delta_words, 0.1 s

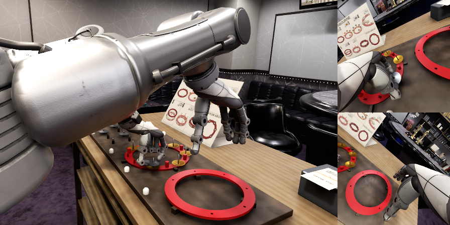R 103 185 508, 0 100 0, 80 0 59, 104, tips 9 -10 133, 25 112 135, 7 113 135, -11 113 131. L -37 335 716, 10 99 -10, -69 0 -72, 19, tips 16 -26 122, 17 -75 124, 7 -48 71, -11 -45 63. Camera 376, 1 24 97, 100 -3 0

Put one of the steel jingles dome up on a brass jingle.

R right 0 L left 1 down 5 close 15t500495499i500504499m500500499r500500500
